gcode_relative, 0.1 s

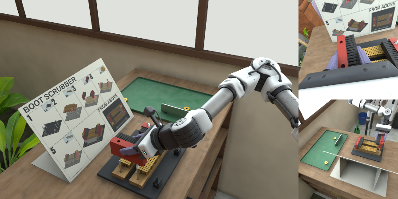R 780 144 151, 82 10 -57, 11 -99 0, 52. Base. Camera 373 601 729, 48 -68 -55, -82 -57 -2

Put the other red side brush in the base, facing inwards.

G91 G1 X0.2 Y0.1 Z-5.0 A0.0 B0.0 C0.0 S41.7
